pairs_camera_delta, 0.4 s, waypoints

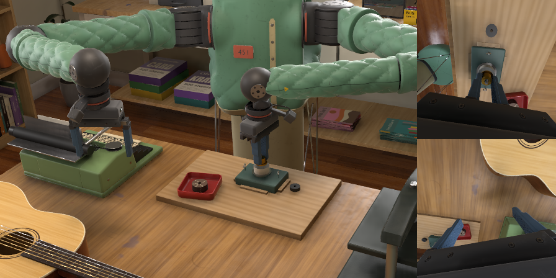R -245 27 1518, 8 88 47, -99 0 16, 110. L 139 48 1711, 8 88 47, -62 41 -67, 21. Camera 949, -7 -88 -47

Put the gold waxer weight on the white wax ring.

R: position x=+0 y=+0 z=+0 rotation rx=+0.0 ry=+0.0 rz=+0.1 | L: position x=+0 y=+6 z=+4 rotation rx=-0.4 ry=+0.2 rz=-0.2 grip=+20
